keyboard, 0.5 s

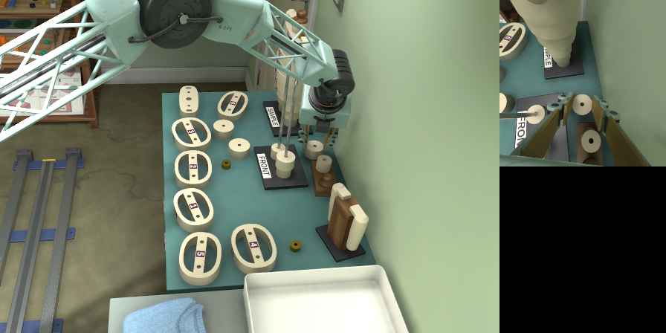R 247 956 1196, 6 90 42, 99 -1 -12, 45. Base. Camera 1010, 4 66 75, 100 -7 0

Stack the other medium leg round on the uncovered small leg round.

> d2 r101 x10
